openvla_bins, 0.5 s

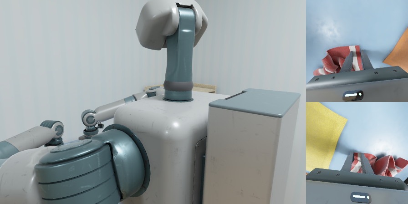R -281 327 1037, 5 98 18, 89 4 -46, 30. L -381 360 883, 5 98 19, -94 -2 33, 31. Base. Camera 563, 1 -98 -22

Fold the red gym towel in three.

129 129 127 128 128 128 47 129 130 128 128 128 128 49 128 128 128
